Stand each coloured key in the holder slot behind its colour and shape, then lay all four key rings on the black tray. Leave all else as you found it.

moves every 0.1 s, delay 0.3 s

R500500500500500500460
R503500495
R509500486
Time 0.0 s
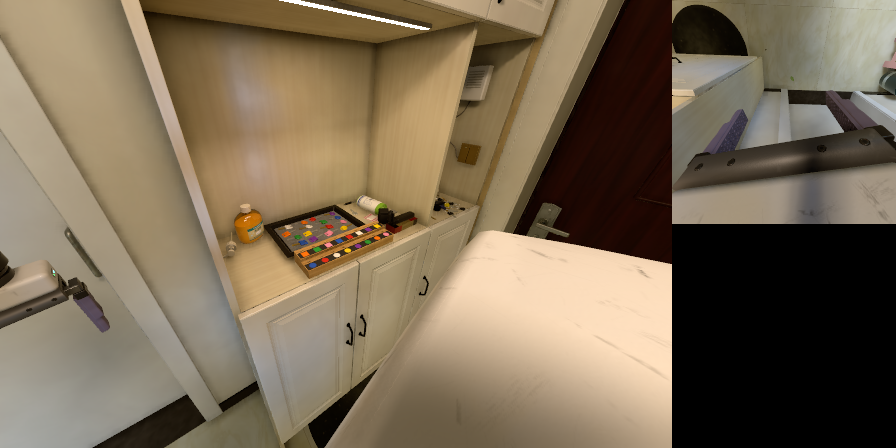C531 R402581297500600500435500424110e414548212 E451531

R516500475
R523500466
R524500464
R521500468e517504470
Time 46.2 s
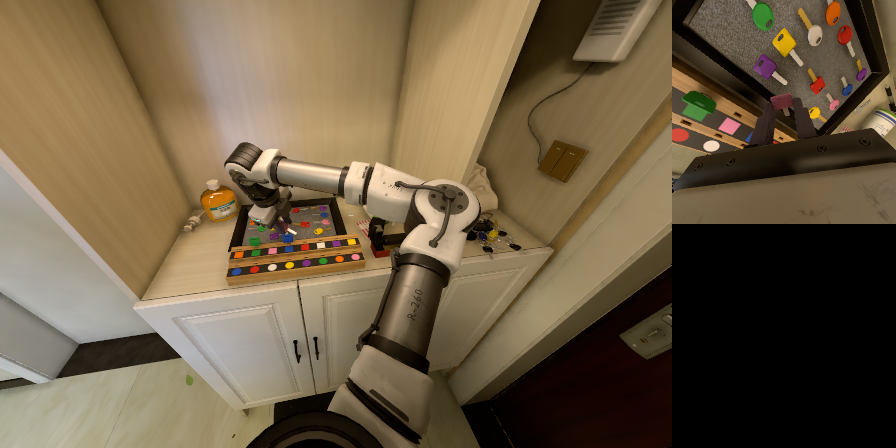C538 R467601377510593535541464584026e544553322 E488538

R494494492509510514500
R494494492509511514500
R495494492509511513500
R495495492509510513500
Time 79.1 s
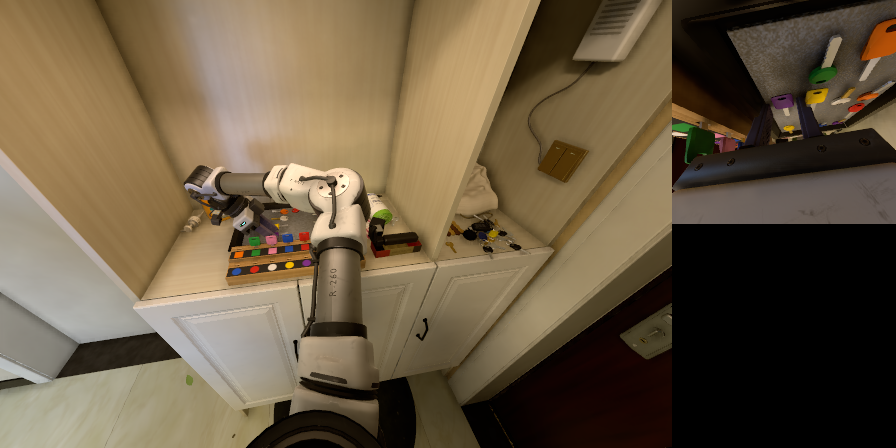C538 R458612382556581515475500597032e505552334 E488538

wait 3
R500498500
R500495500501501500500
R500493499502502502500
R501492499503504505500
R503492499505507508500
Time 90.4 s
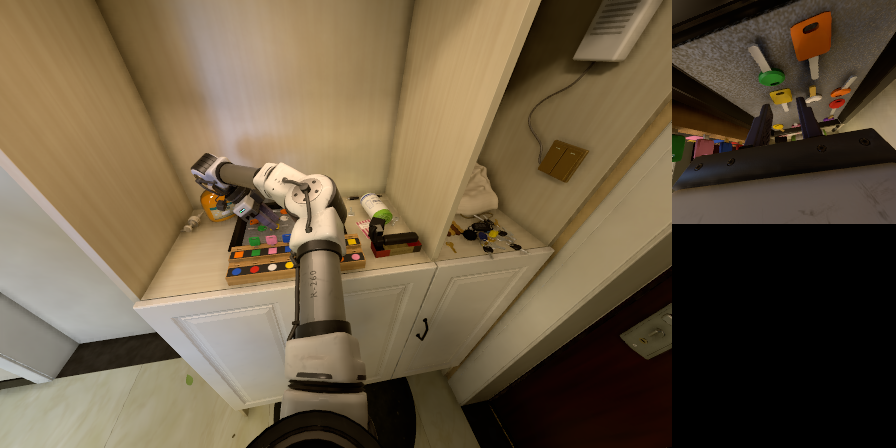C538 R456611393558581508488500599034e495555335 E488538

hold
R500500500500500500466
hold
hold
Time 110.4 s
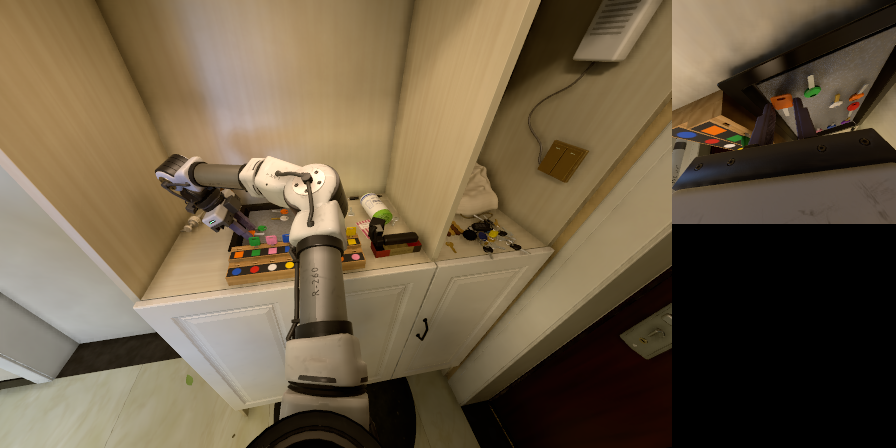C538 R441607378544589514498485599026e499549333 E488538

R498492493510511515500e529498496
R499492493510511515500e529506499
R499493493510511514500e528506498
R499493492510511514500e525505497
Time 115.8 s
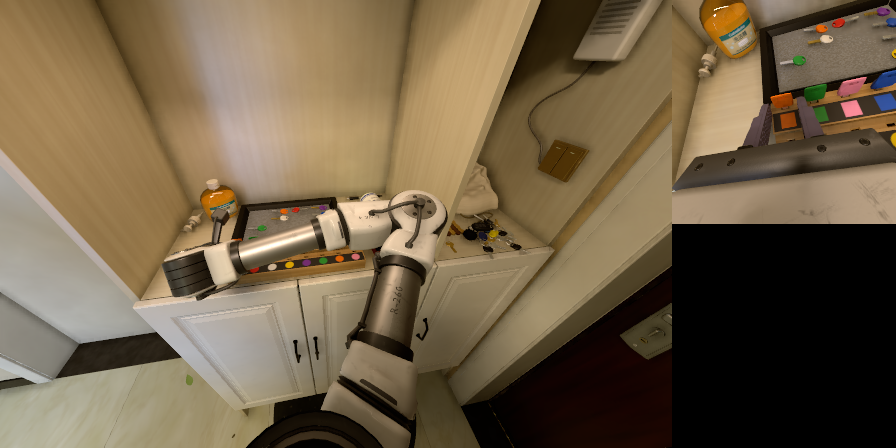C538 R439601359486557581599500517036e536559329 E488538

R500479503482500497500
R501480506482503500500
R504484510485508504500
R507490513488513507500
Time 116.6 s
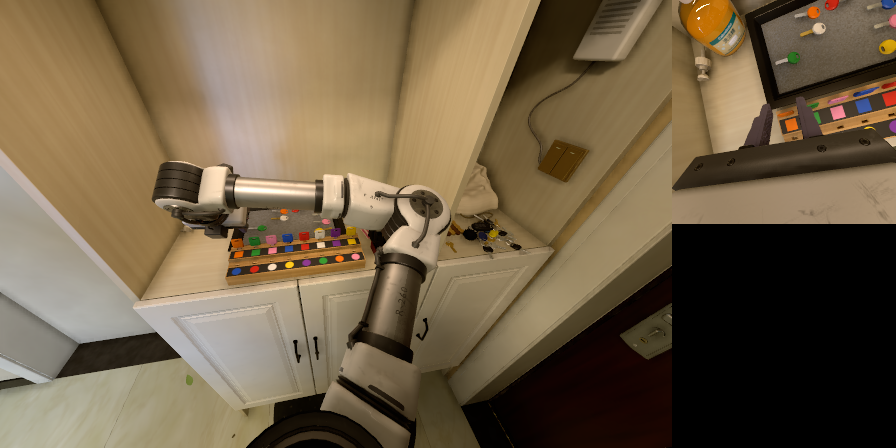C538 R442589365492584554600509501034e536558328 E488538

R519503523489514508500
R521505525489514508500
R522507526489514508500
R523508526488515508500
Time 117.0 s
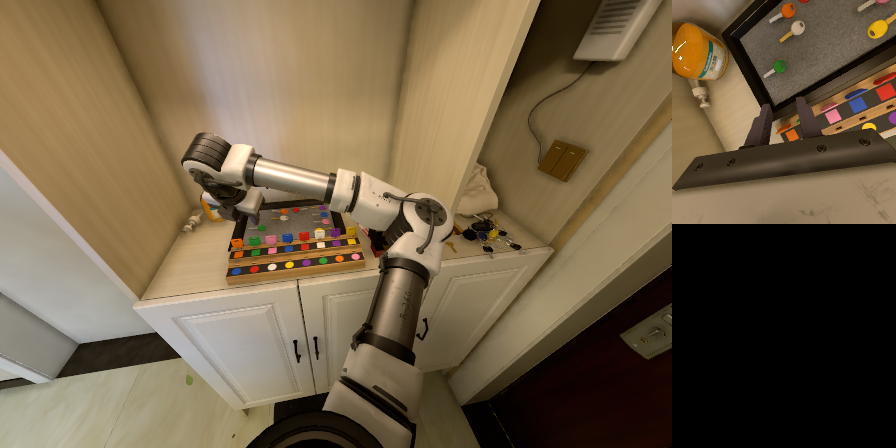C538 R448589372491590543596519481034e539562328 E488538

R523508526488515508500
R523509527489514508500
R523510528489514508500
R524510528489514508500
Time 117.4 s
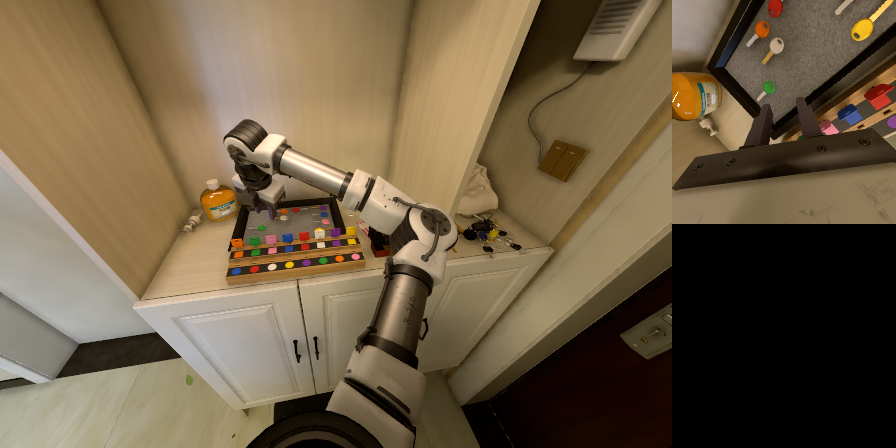C538 R457592383488595529587524458034e541567328 E488538

R524510527489514508500
R523510526489514508500
R523511526489515508500
R522510526489515508500
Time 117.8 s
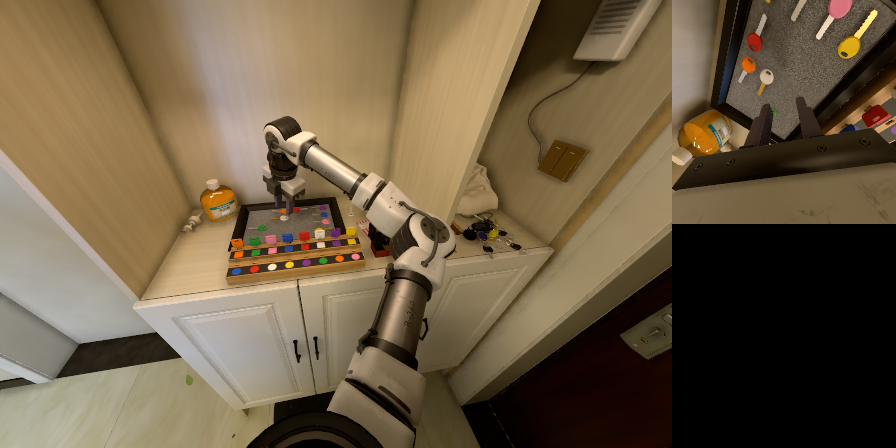C538 R467596394481597517574525438034e542572329 E488538

R522510525490515508500
R521510524490514508500
R520510523489514508500
R519509522489514508500
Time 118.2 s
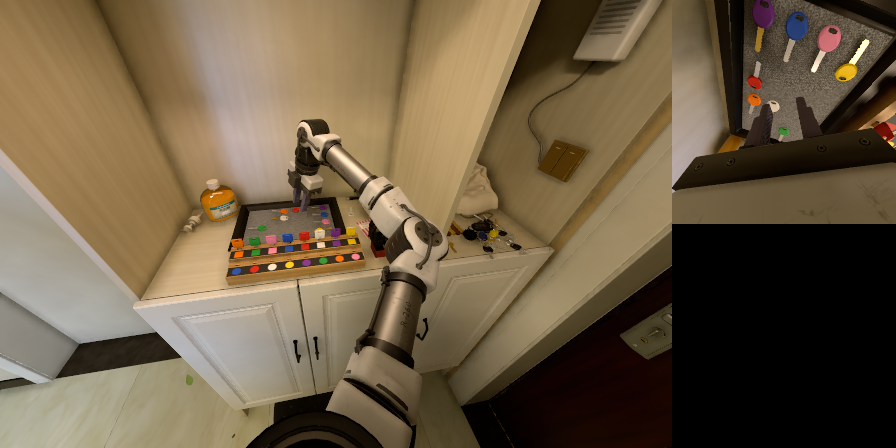C538 R476601405472596505556521420034e539575330 E488538

R517508520489515508500
R515507517489514508500
R512506514490513508500
R509504511492511506500
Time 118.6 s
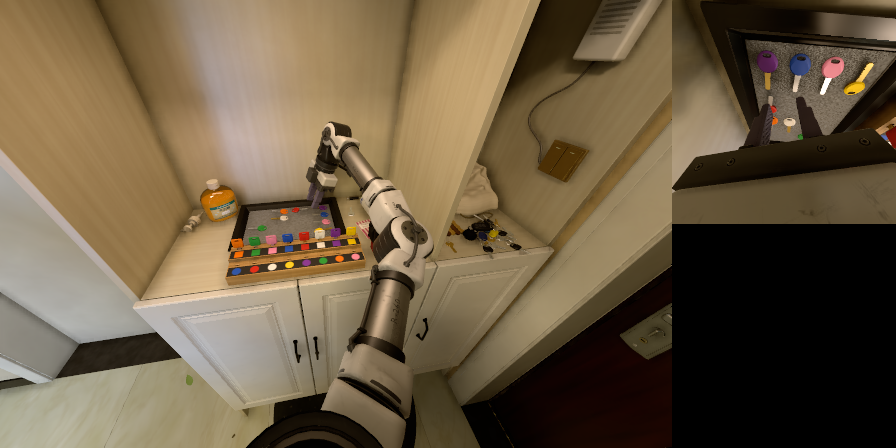C538 R484604414461592497537512408034e532576333 E488538

R507503508494509504500
R503501504496505503500
hold
R500500500500501500500
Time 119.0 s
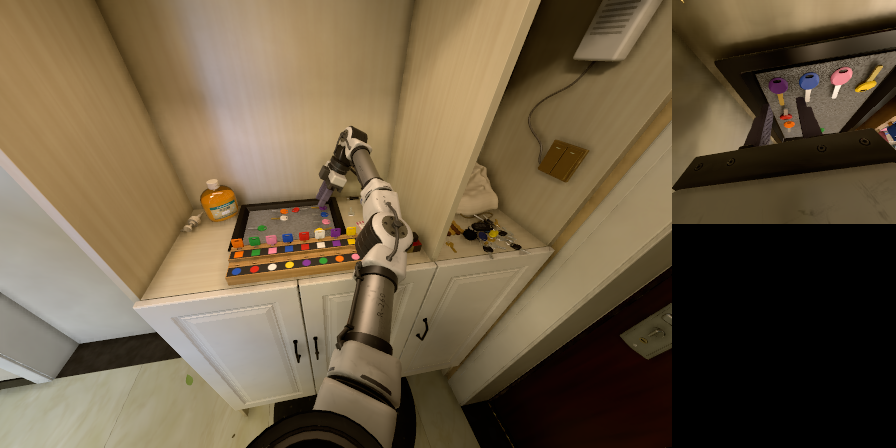C538 R489607419451587492519502402034e524574336 E488538

hold
hold
hold
R496501500
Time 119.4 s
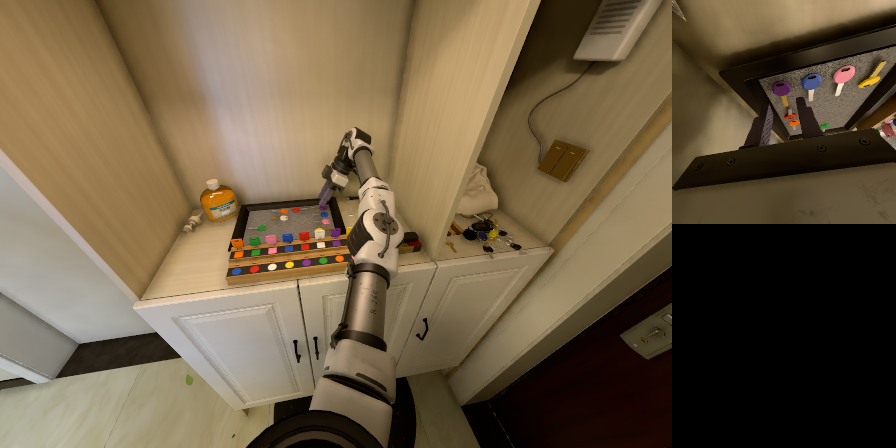C538 R490607420450586492516500401034e524574336 E488538

R492502500
R493505500500501500500
R496508500
R500510500
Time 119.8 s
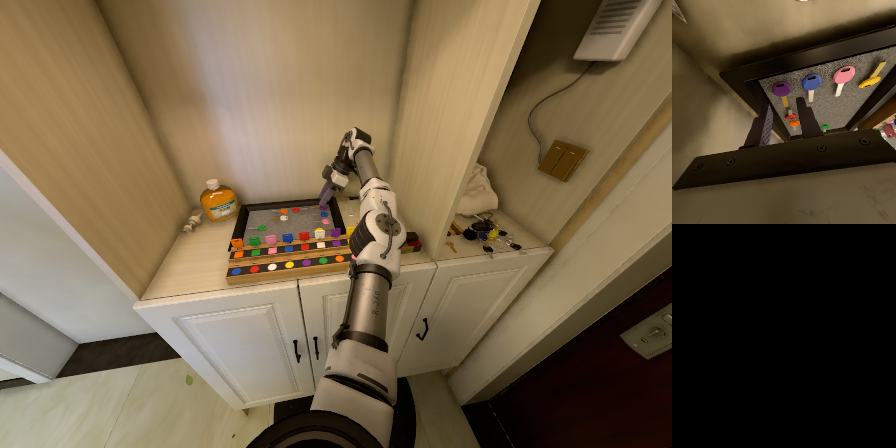C538 R489607420450586492516500401034e523575336 E488538

R500509500
R501507500
R501505500
R503503500
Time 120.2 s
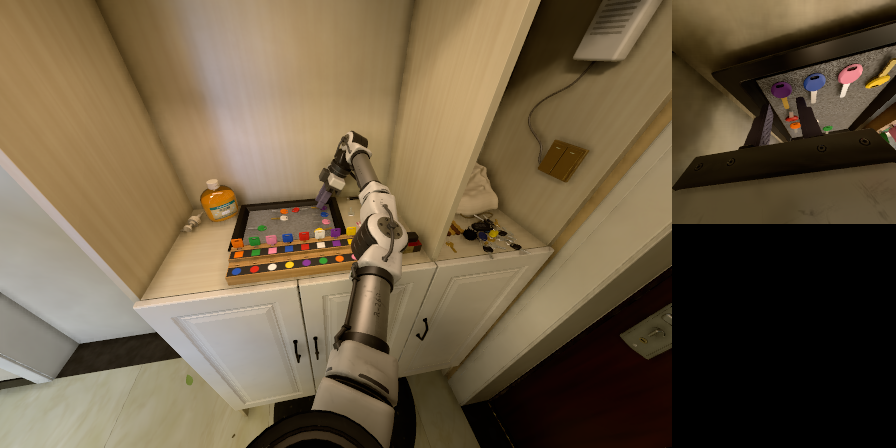C538 R487610420450586493515500401034e525577336 E488538

R504501500
R505500500
R505500500
hold
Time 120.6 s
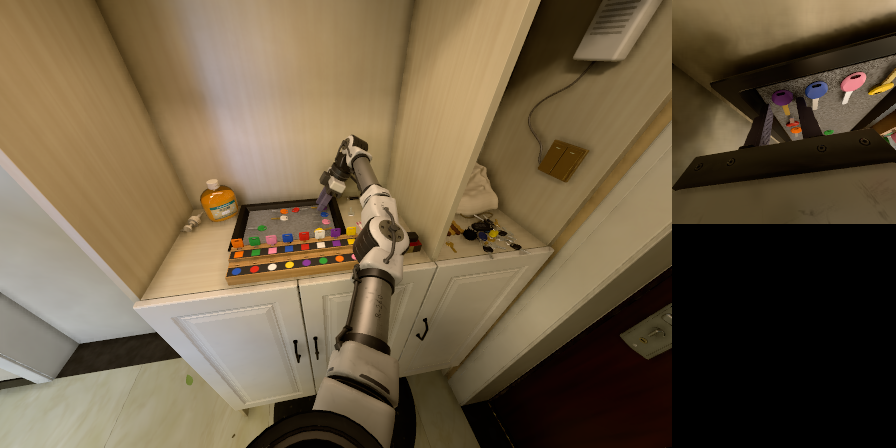C538 R488612420450586493515500401034e526578336 E488538

hold
hold
R500500500500500500466
hold
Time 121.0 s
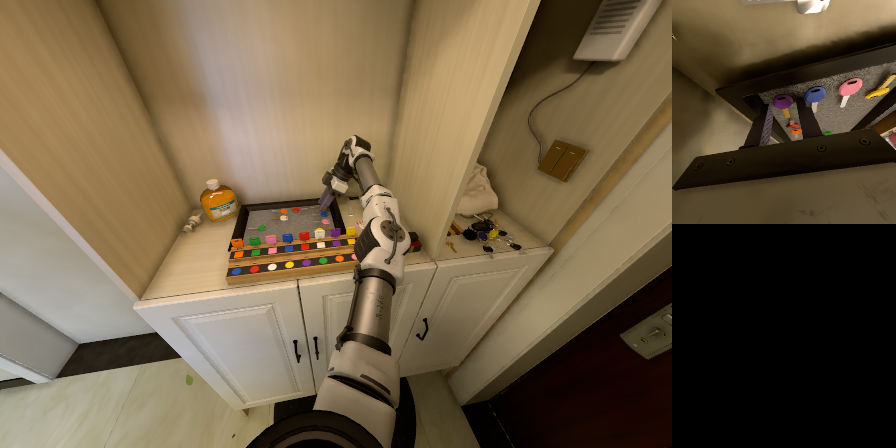C538 R490612420450586493515500401034e526578336 E488538

hold
hold
hold
hold
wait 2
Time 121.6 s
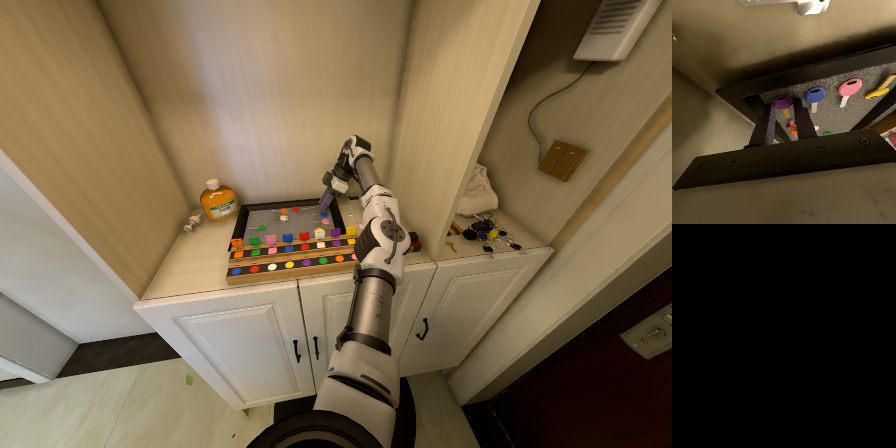C538 R490612420450586493515500401026e526578336 E488538

R500498500
R500495500
R500493500503498498500
R500492499505495496500
R500492497508493494500
R499492494511492492500
R499492491513490491500
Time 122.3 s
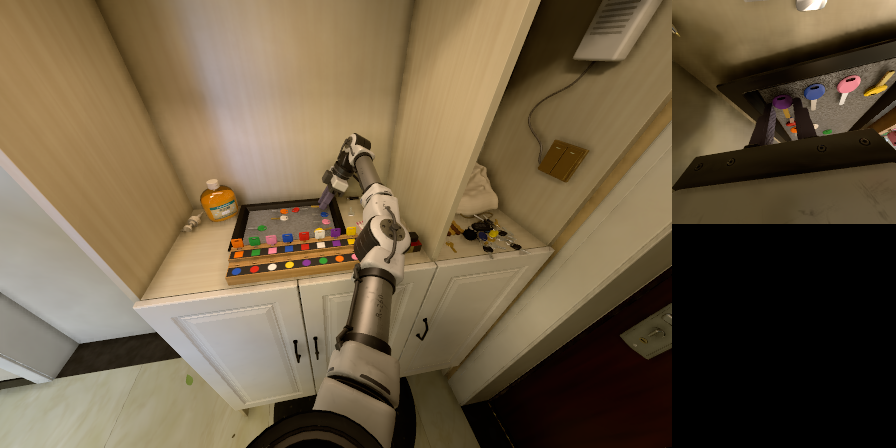C538 R490610420451587494517502401026e527577335 E488538

R498491488513489490500e525504489
R497491486514489490500e525503489
R497491485514489490500e526499486
R498491484514489490500e524496487
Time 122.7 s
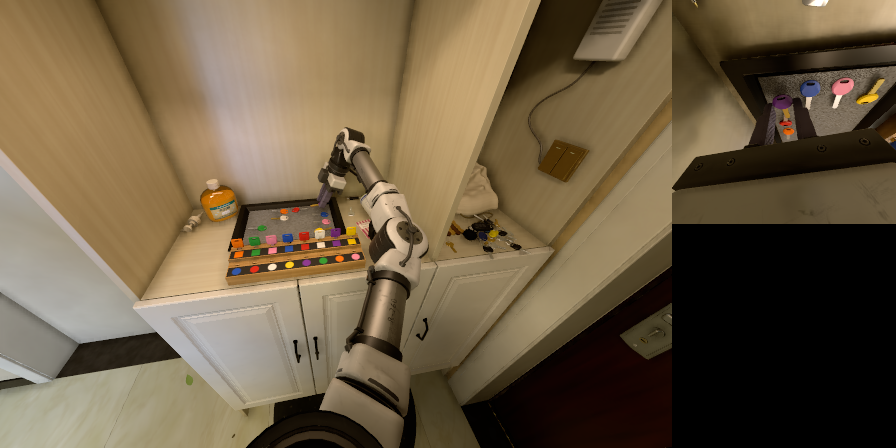C538 R489607417462592503530515406026e537577331 E488538

R497490482514489490500
R496491481514489490500
R496491481513488490500
R496491481513488490500
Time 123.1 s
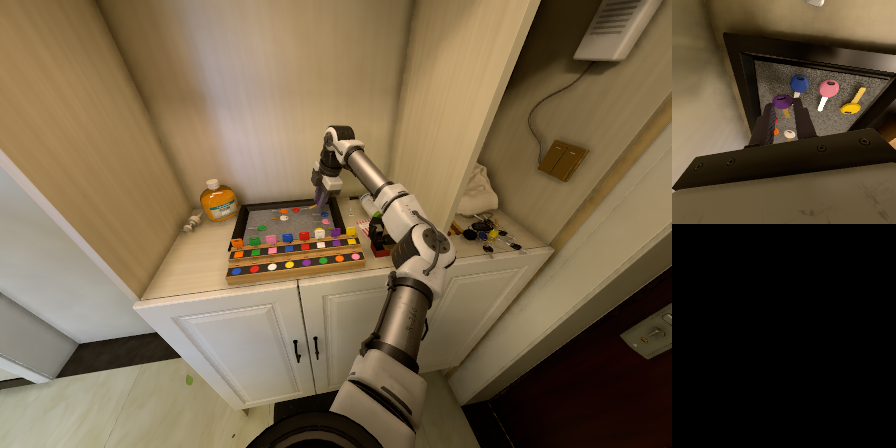C538 R488603411474595517547528416026e547577326 E488538

R496491480514489490500
R497491479514489490500
R497491479514489490500
R496491479514489490500
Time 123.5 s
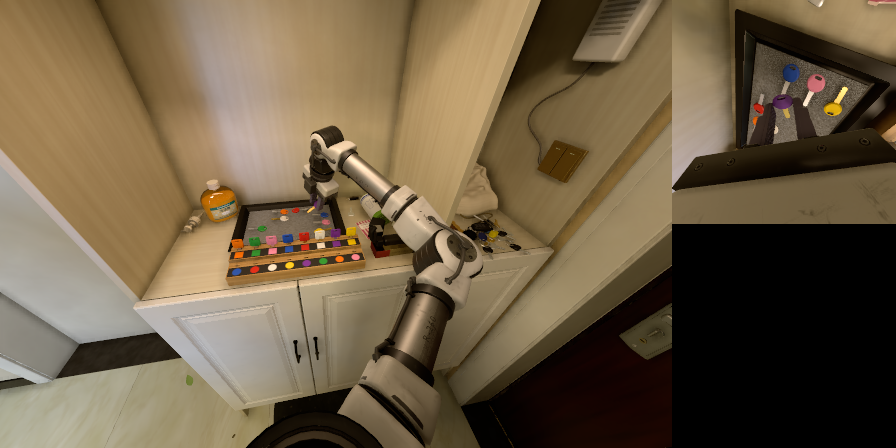C538 R486600403484593533564535432026e555575320 E488538

R495491479514489490500
R496491479513489489500
R497492480513489489500
R496492480514489490500
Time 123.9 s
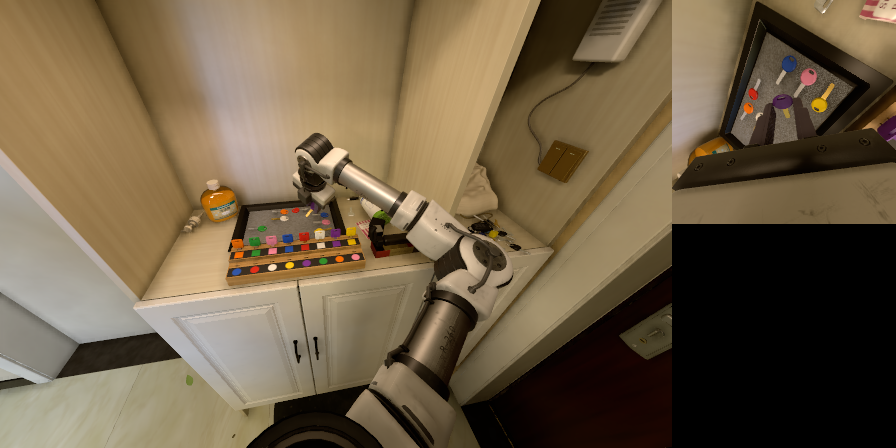C538 R485596394490586549579537451026e562572314 E488538

R496492480514489490500
R497492481514489490500
R497493482514489490500
R497493482514488490500
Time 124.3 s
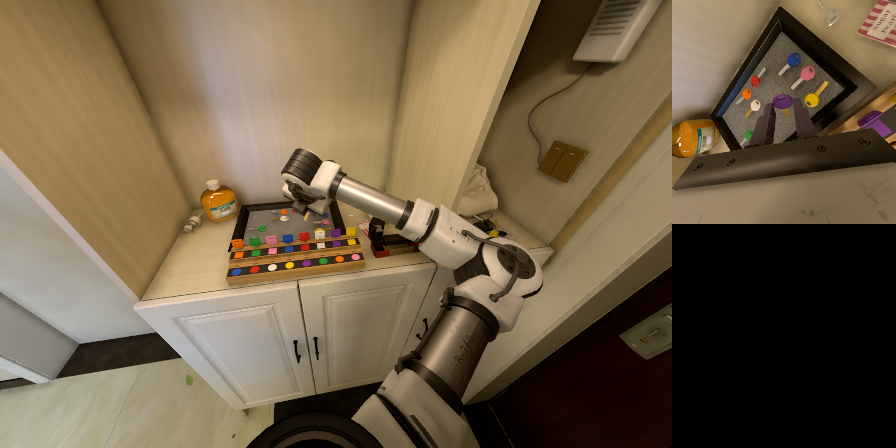C538 R483592386494576565590532471026e567569308 E488538

R496493483514488490500
R497494485514489490500
R497495487514489490500
R498496488513490490500
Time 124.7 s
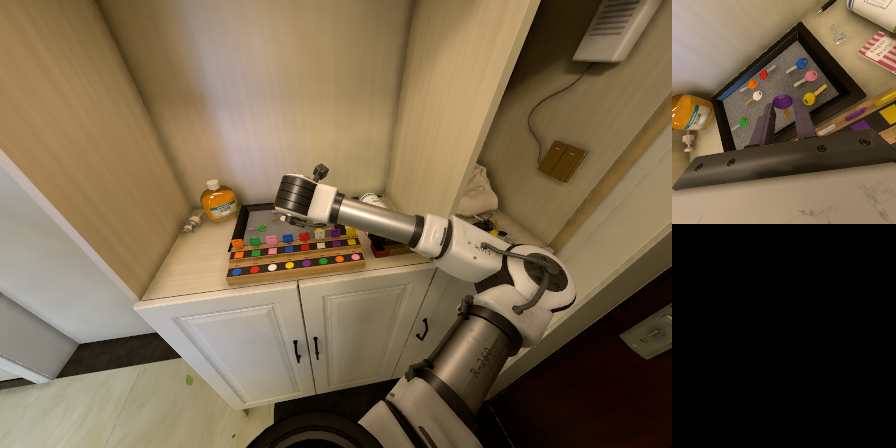C538 R482589378492563578597522492026e572567302 E488538

R498496490512491491500
R498497493509492493500
R499499496507494496500
R500500498504497498500
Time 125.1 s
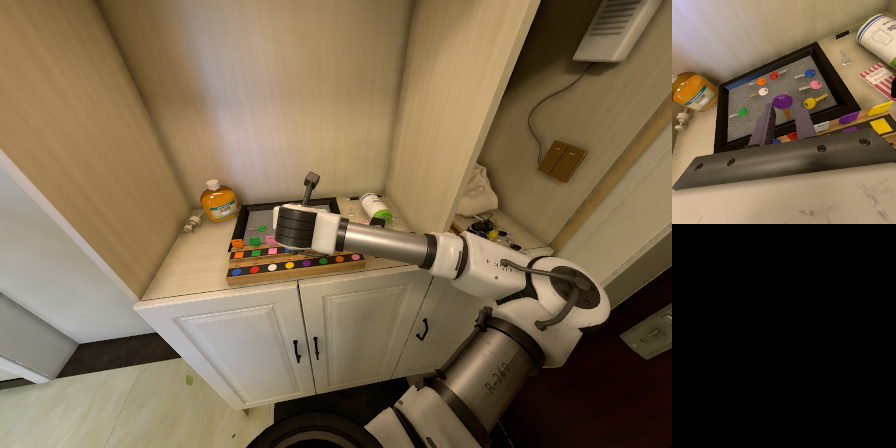C538 R481587373488548587599508510026e575567297 E488538

hold
hold
B499500500
B490500500
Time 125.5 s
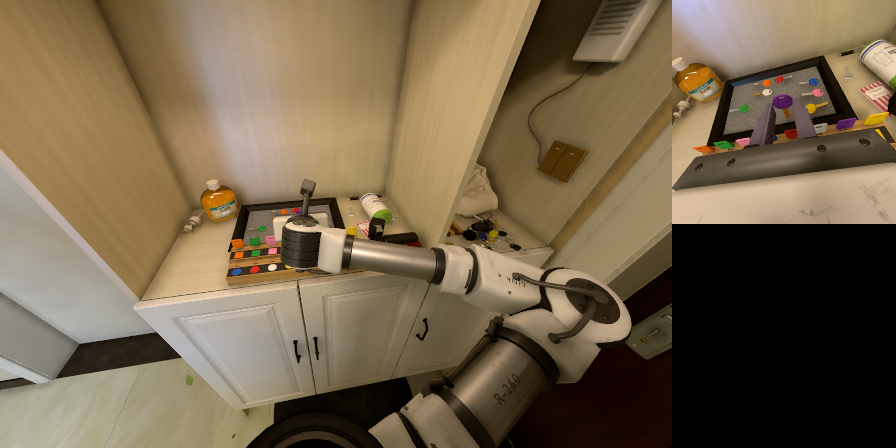C538 R481587371484541590599501517026e577569294 E488538

B476501500
B463502500
B459502499
B466501499
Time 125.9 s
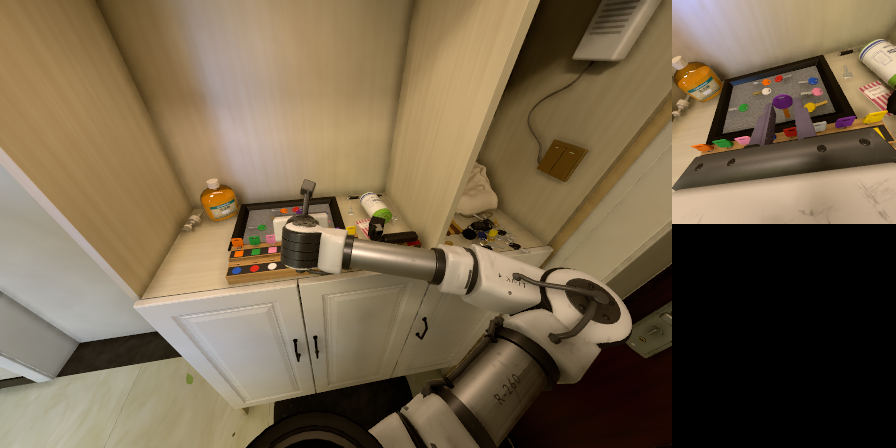C538 R481587371484542590599501517026e577568293 E488538

R500501502 B482501500
hold
hold
hold
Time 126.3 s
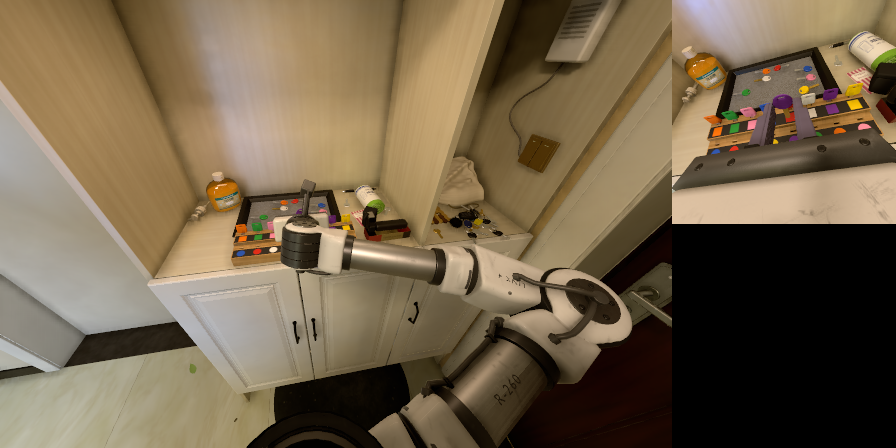C538 R481586372484541590599501517026e577569295 E488538

hold
hold
hold
hold
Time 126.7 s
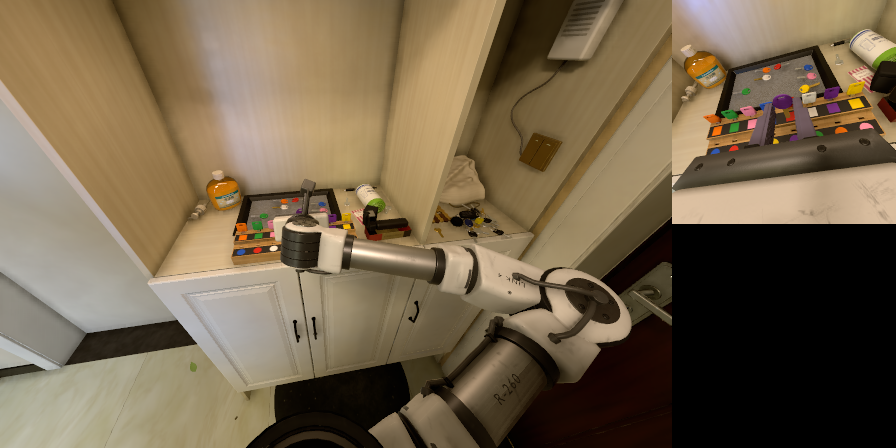C538 R481586372484541590599501517026e577569294 E488538

hold
R500505500
R500510500
R500515500
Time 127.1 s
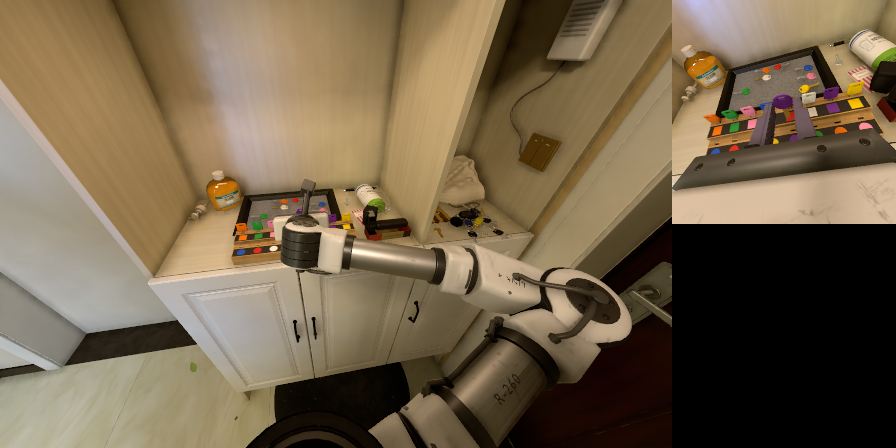C538 R481586372484541590599501517026e577569294 E488538

R500516500
R500517500
R500515500
R500511499
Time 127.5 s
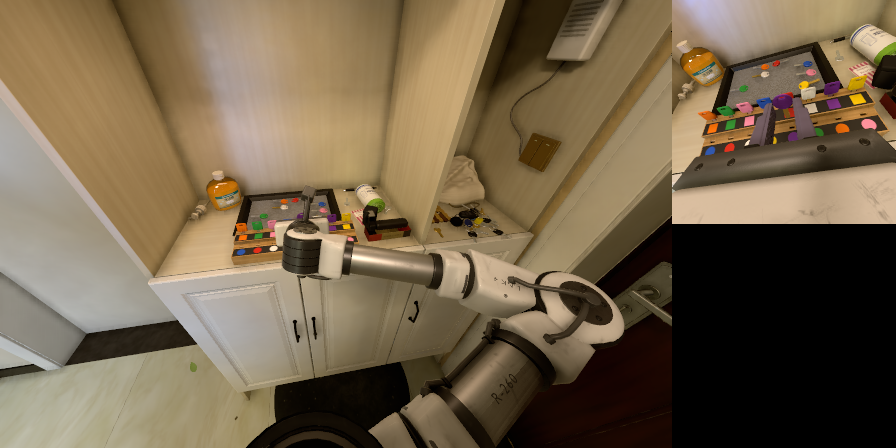C538 R481592372484541590599501517026e577572295 E488538

R500508498499499499500
hold
R501501500500500500500
R500500500
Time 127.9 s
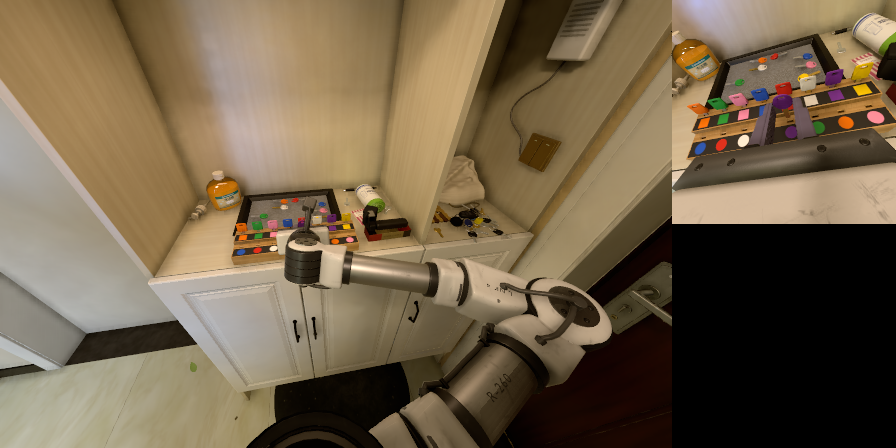C538 R481597371484542590599501517026e578575295 E488538

hold
R500501500
R500503501e500498500
R500505502500501501500
